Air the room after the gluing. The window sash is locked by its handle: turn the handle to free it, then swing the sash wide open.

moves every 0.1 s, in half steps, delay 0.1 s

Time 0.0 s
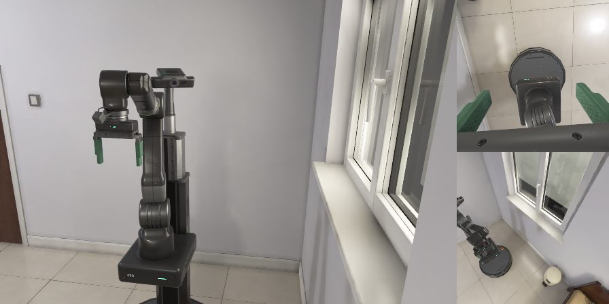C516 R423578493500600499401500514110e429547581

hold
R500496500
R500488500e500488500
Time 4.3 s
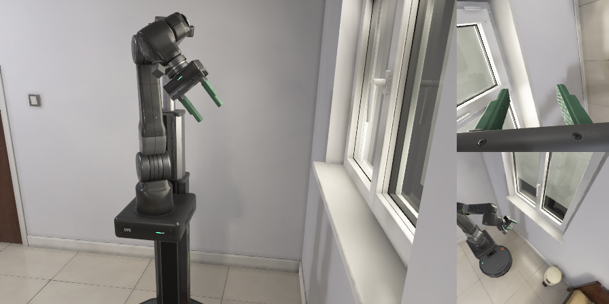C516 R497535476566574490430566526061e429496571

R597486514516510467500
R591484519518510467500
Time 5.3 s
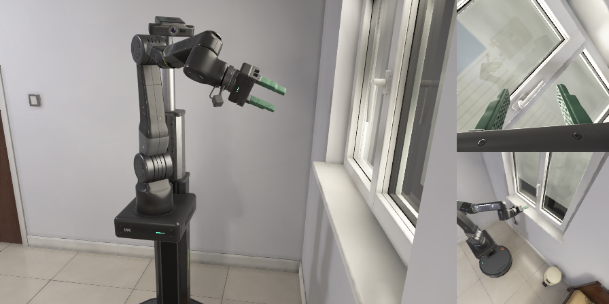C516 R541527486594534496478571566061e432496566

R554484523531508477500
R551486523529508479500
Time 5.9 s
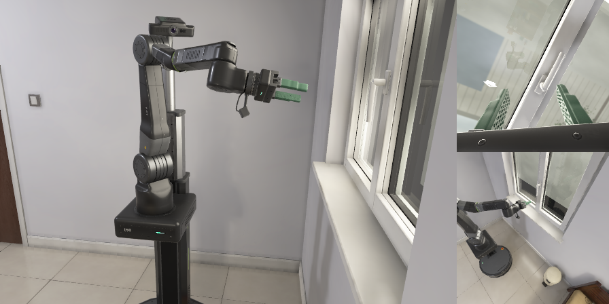C516 R558523494599514495498547588061e435496563

R537492523533508486500
R533494521533508486500
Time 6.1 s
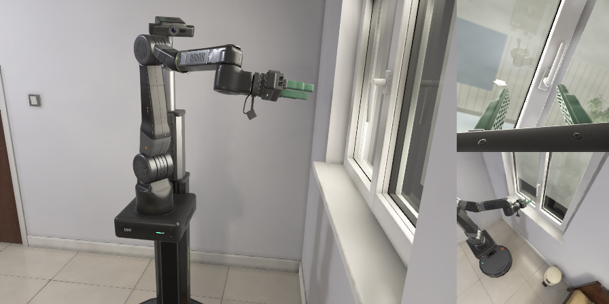C516 R562522496599509493503535594061e436496563

R533498521533508486500
R530500521534508487500
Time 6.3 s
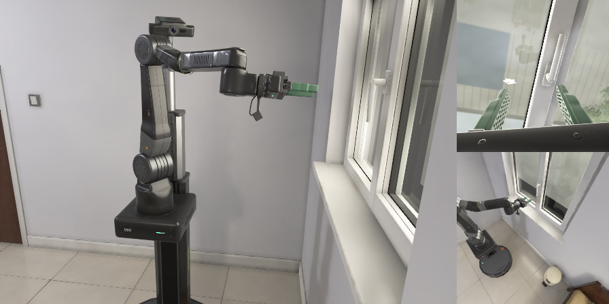C516 R566522498599505491508523597061e437496562

R529502520533508489500
R522502518527506491500
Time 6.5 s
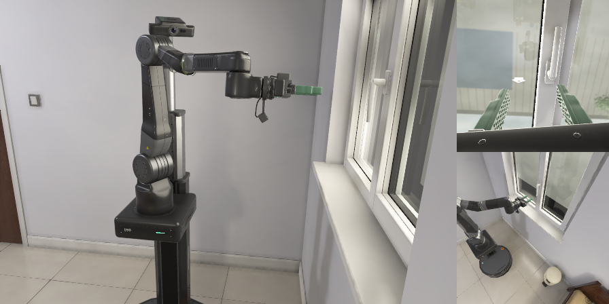C516 R570522500599502488512510599061e438496562

R514502512520504495500
R505500506510502496500
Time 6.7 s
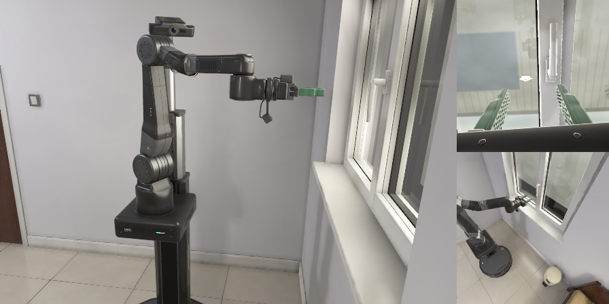C516 R572523502599501487513502599061e439496562

hold
R497498500500500500500
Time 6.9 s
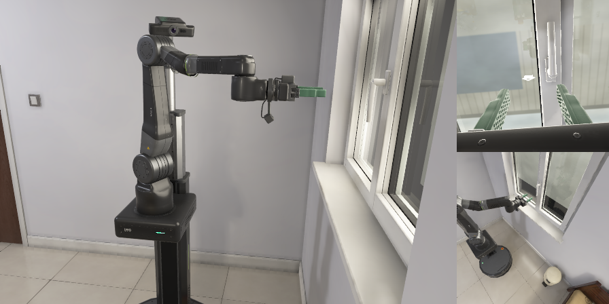C516 R572523502599500486514500599061e439496562

hold
hold
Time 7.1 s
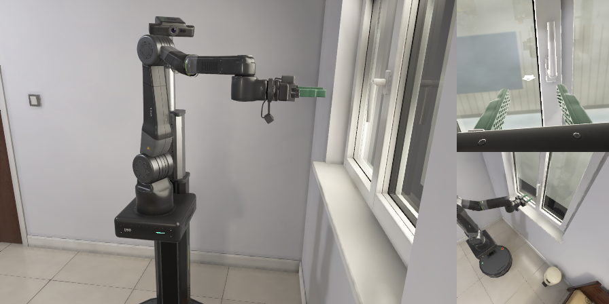C516 R572523502599500486514500599061e439496562

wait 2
R494498500
hold
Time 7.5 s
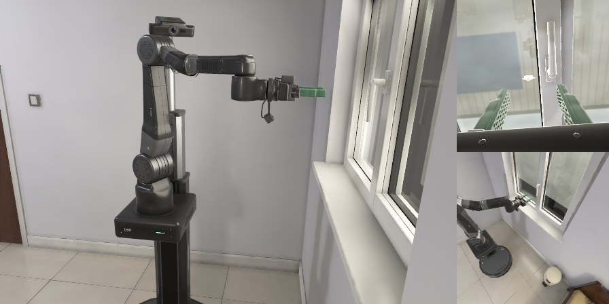C516 R572523502599500486514500599061e439496562

hold
hold
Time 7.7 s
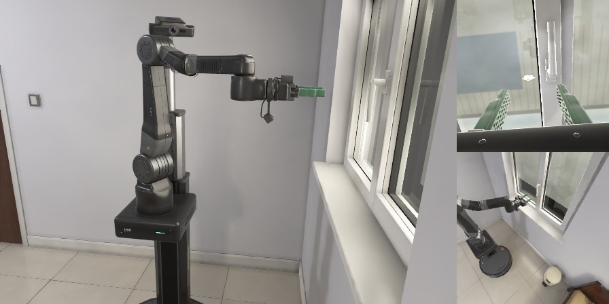C516 R572523502599500486514500599061e439496562

R511508509499500496500
R530518518500500492500
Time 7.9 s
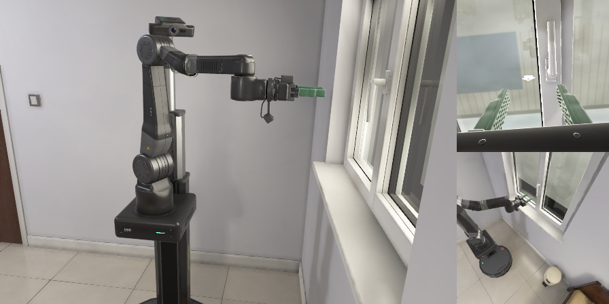C516 R573523503599499486514500599061e439496561

R554530526499500487500
R571536533498500486500
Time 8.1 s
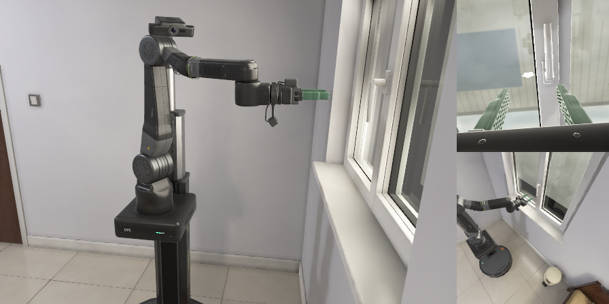C516 R578526505599495486514500599061e444497559

R581534526498500486500
R586528516498500486486
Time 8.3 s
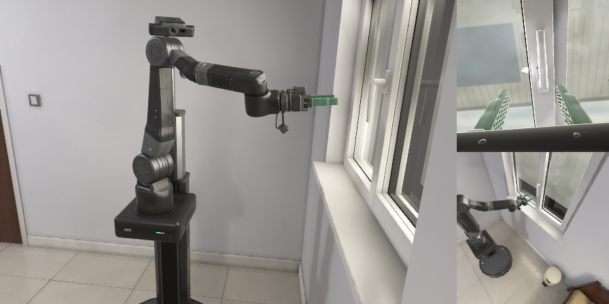C516 R588530508598490486514500599061e452499554

R589524508498498489500
R588520501499498493500
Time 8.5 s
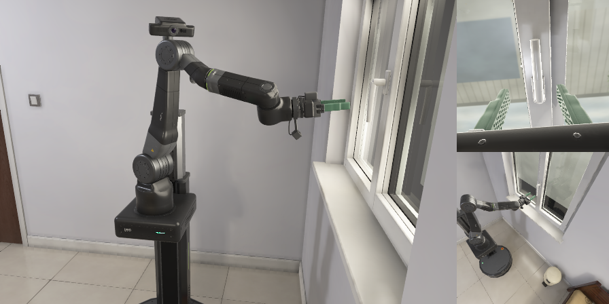C516 R598533509598486486514500599061e461502550

R578516499500500494500
R564510496
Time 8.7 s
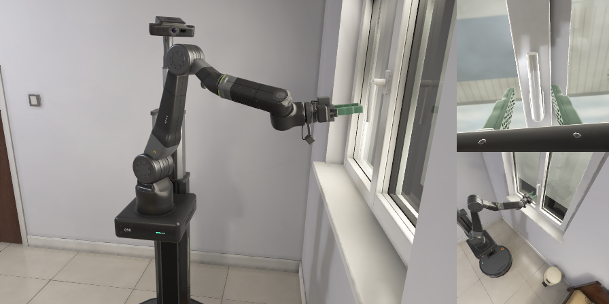C516 R607536509598484486514500599047e469505547

R547506495
R533504497
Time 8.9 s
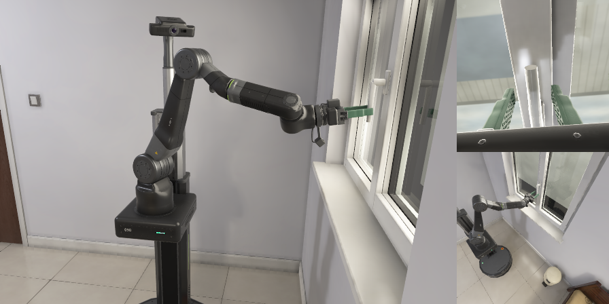C516 R613536508598483486514500599047e474507545

R516500499
hold
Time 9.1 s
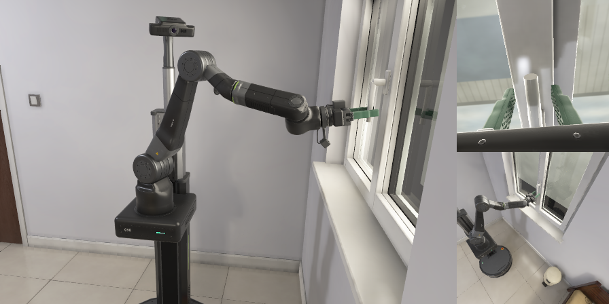C516 R615537508598483486514500599047e476508544

hold
R496498501499500499460
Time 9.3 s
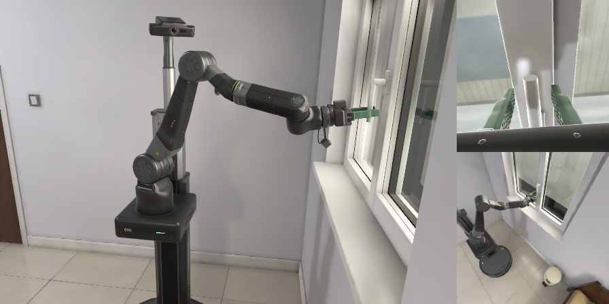C516 R615537508598483486514500599047e476508544

R497500500499500499460
R497500500500500500460
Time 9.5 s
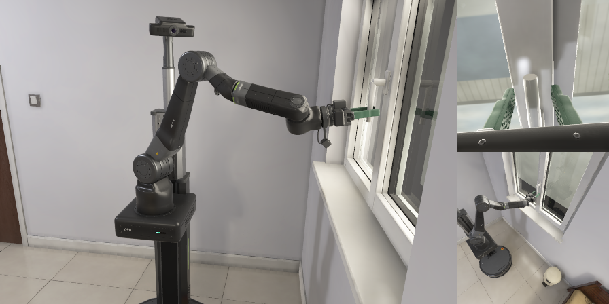C516 R615537508598483486514500599036e476508544

R497498500500500500464
hold
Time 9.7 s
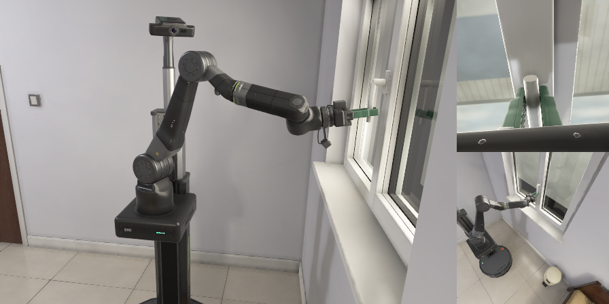C516 R615537508598483486514500599017e476508544

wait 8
R497496500
hold
hold
R496496493493500501500
R495496486483500502500
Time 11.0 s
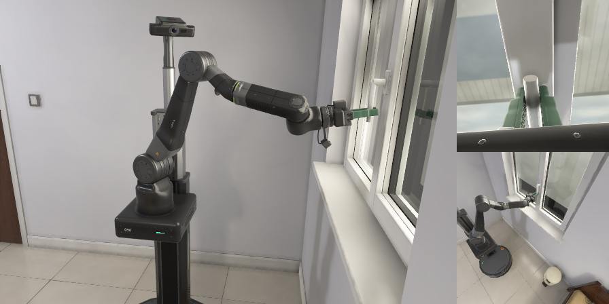C516 R615537508598483487514501599017e476508544

R494494476469500504500
R493492466459500505500
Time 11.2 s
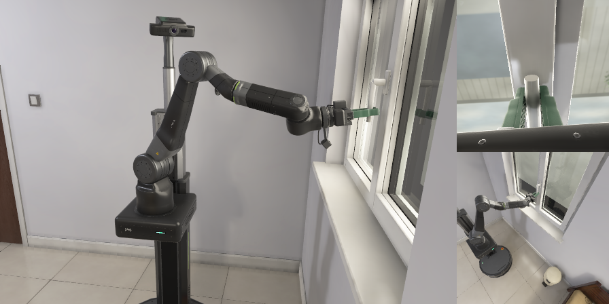C516 R615537508598483489512510599018e476509544

R491490451455502504500
R490486444455504504500
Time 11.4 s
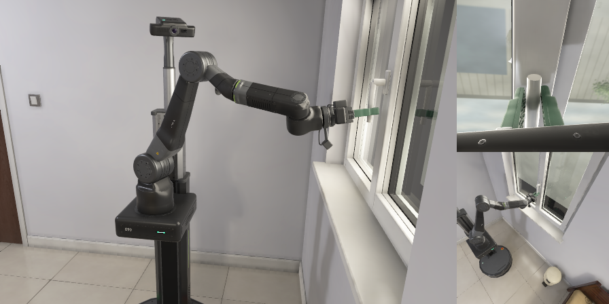C516 R615537506598484493511524596019e476509542

R490482444455504504500
R491478449455504504500
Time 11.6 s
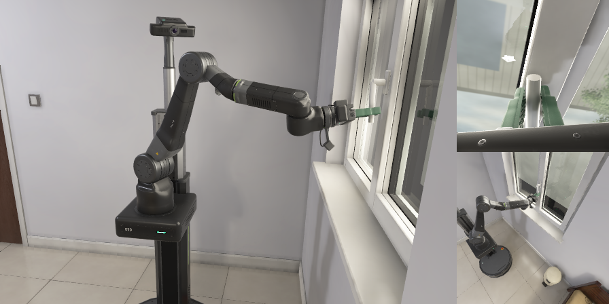C516 R614536502599485495510539592019e476509541

R491474451456504502500
R491472454456504502500
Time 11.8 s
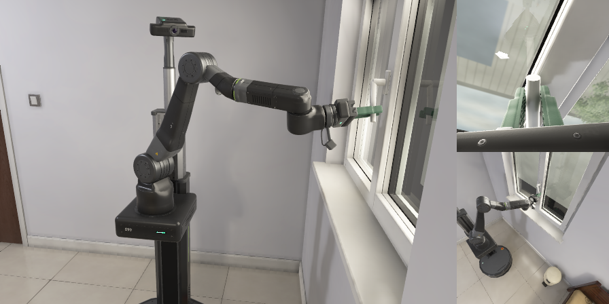C516 R614535499599486497510552585018e476509540

R492470461456504502500
R492468464456504502500
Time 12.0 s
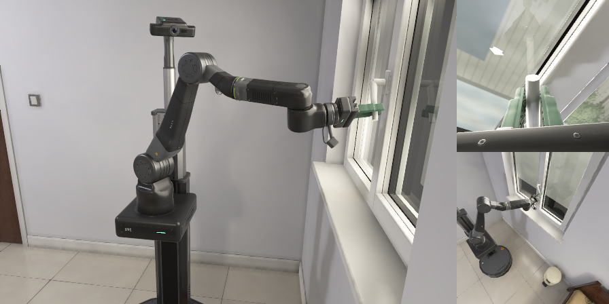C516 R613533496599488499508564576018e476510539

R492464464455504501500
R493460466455502501500
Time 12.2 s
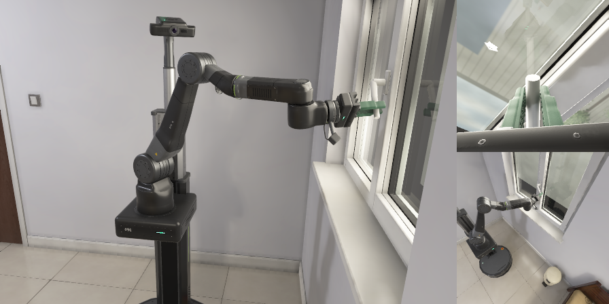C516 R613531494600490500507575566018e476510539

R493458469455502501500
R493456471455502501500
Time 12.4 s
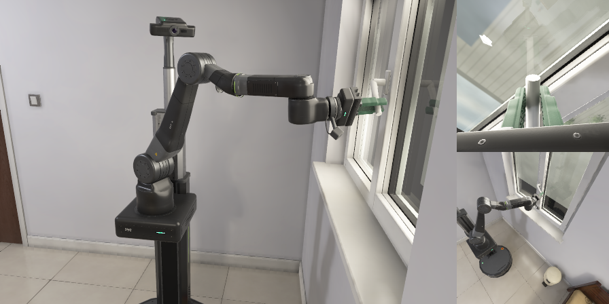C516 R613529492600492502505584554018e476510539

R493454474455502501500
R492452477455502501500
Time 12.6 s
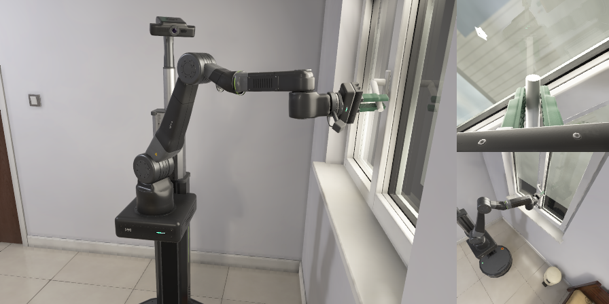C516 R613526490600495504503591542018e476510538

R494450481455502501500
R494448484456502500500
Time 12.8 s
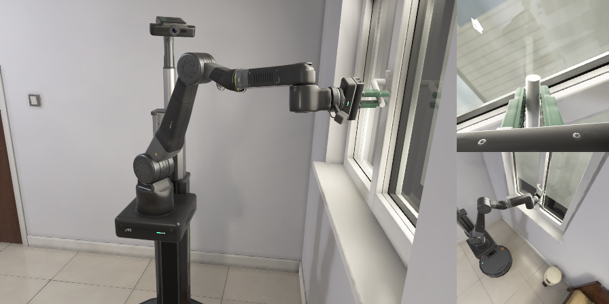C516 R612524489600498504501596528018e476510539

R495448488455502498500
R495448491455502498500
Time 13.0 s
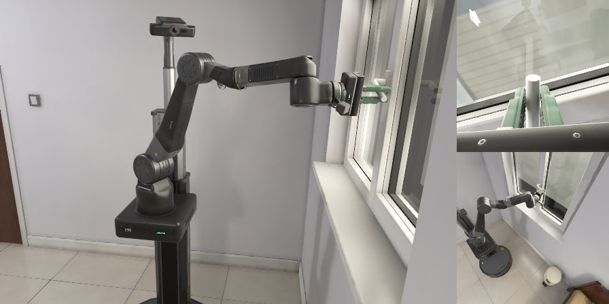C516 R612521488600500504499599514018e476510539

R495444494462500500500
R496450496470500497500
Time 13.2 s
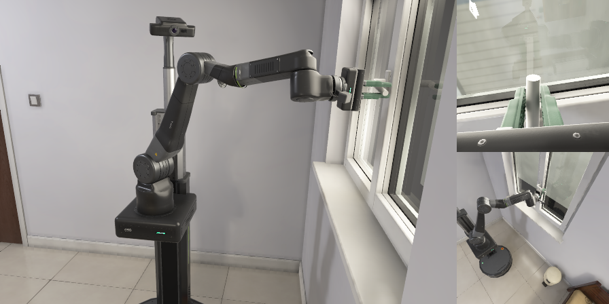C516 R612518487600503504497600501018e476509539

R496460498482502495500
hold
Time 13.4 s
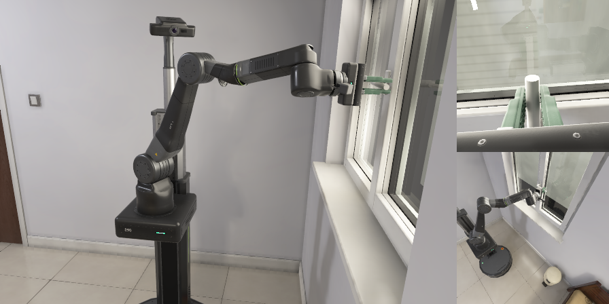C516 R612516487600503504497600496018e476509539

R497474500493500495500
hold
hold
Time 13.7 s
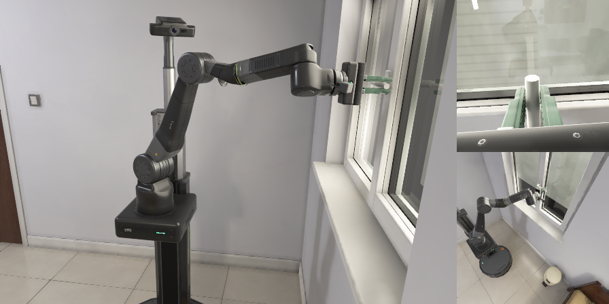C516 R612516487600503504497600496018e476509539

R484478501499500496500
R472480502503498494500
R450486499507496493500
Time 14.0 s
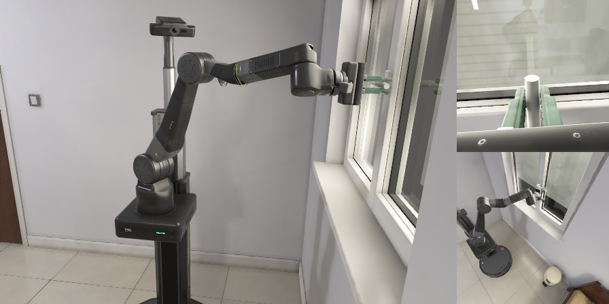C516 R611516487600502505498600498017e474509540

R435492497509496495500
R414492492507494499500
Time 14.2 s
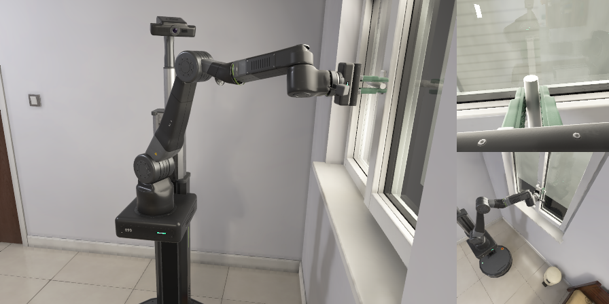C516 R606516487600500507500600501017e470507540

R403492486504494499500
R396492479503494497500
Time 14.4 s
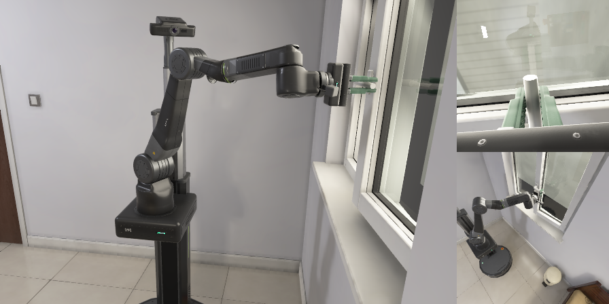C516 R597516486599501510499600502017e463504541

R398492472504494499500
R401492466504494499500
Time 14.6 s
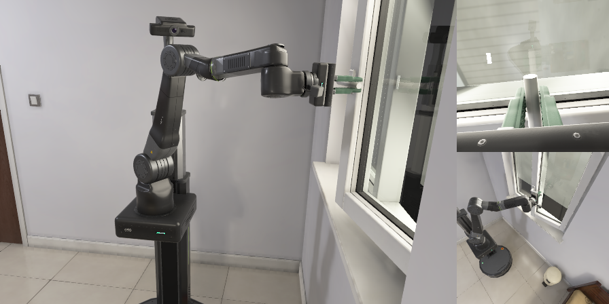C516 R586516484599500513500600502017e458502541

R404492461504496499500
R406492454504496499500
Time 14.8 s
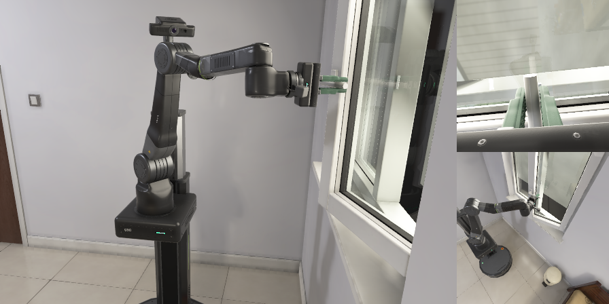C516 R575516480599500517499600502017e454502541

R409492448504496499500
R412492440504498499500
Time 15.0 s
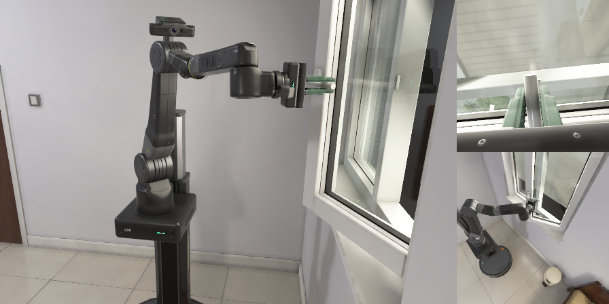C516 R565516475598500519499600502017e451501539

R416492436504498499500
R419492430504498499500
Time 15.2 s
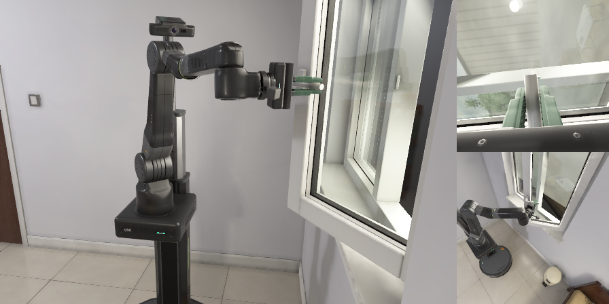C516 R556516469598500521500600502017e449502536

R427492426504498499500
R430492421
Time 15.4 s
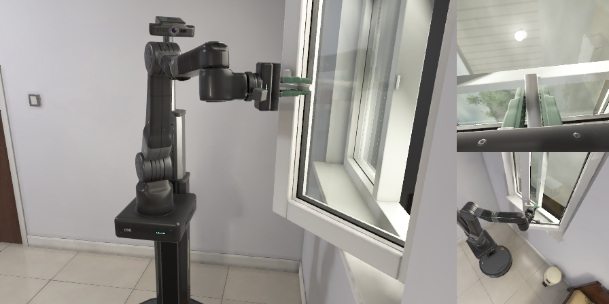C516 R548516462597500523500600502017e448503531

R435494418504500502500
R441494413504500502500
